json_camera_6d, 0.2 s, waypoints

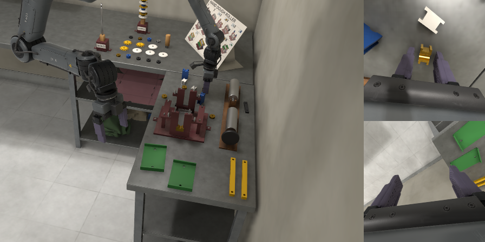R -227 31 1207, 4 84 55, 56 -47 68, 94. L 126 -173 1927, -11 77 63, 10 -62 78, 39. Base. Camera 1084, 10 -77 -62
{"right": {"position": [-0.227, 0.031, 1.207], "rotation": [-0.828, -0.278, 0.487, 0.559, -0.475, 0.680], "gripper": 0.094}, "left": {"position": [0.126, -0.173, 1.927], "rotation": [-0.989, -0.147, 0.010, 0.100, -0.617, 0.780], "gripper": 0.039}, "base": [0.000, 0.000, 0.000]}

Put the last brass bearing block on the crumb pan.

{"right": {"position": [-0.227, 0.031, 1.207], "rotation": [-0.828, -0.278, 0.487, 0.559, -0.475, 0.679], "gripper": 0.094}, "left": {"position": [0.126, -0.173, 1.928], "rotation": [-0.989, -0.147, 0.011, 0.100, -0.618, 0.780], "gripper": 0.000}, "base": [0.000, 0.000, 0.000]}
